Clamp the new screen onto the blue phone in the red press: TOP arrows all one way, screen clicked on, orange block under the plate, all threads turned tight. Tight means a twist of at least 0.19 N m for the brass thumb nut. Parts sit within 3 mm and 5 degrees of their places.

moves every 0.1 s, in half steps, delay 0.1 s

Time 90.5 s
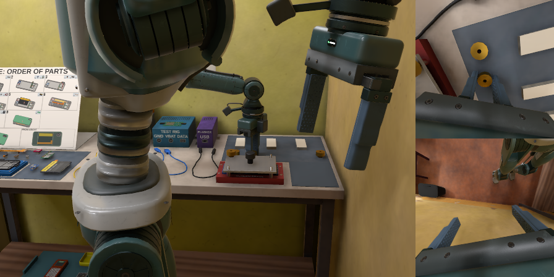C518 R533539367483599498478498598110e492450325 L531620562500600499557500582027e459547558

hold
hold
L500496500500486500496
L501488498500470500500
L502474489500442500500
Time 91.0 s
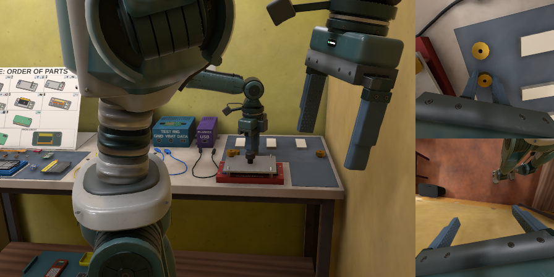C518 R533539367483599498478498598110e492450325 L531620562500600499552501586027e459547558

L503464479500416500500
L506456464500396500500e497526478
L509456451500388500500
L510458438500384500500
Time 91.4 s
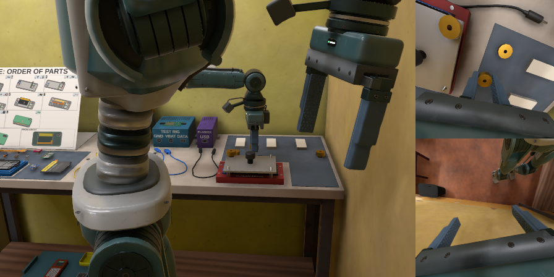C518 R533539367483599498478498598110e492450325 L532612556501600499492501600027e458550555

L512460429500384500500
L514464423498384500500
L515470418498384500500
L515476416500384500500
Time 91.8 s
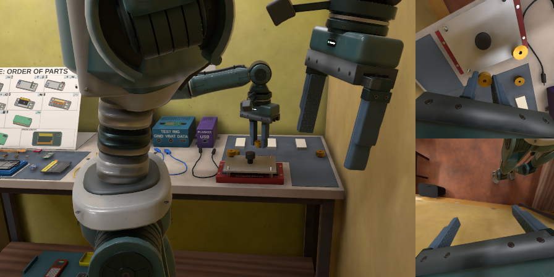C518 R533539367483599498478498598110e492450325 L535604542500600499420501560027e460560546

L513482419500384500500
L513490425500386500500
L512498431500388500500e526538422
L510506440500388500500e517524442
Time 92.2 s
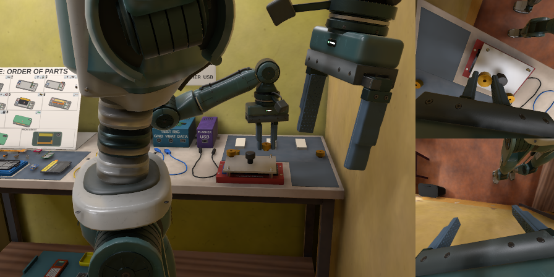C518 R533539367483599498478498598110e492450325 L538601524500600499404500472027e468573524

L508514449500388500500e511518450
L508520463500398500500e505516445
L505524476500414500500e501516442
L502520489500438498500e499512455
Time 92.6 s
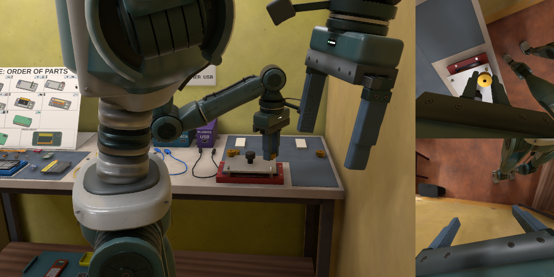C518 R533539367483599498478498598110e492450325 L539604516500600499441500419027e470576516

L499516496500460500500e497508470
L500506500500482500500
L500502500500494500500
hold
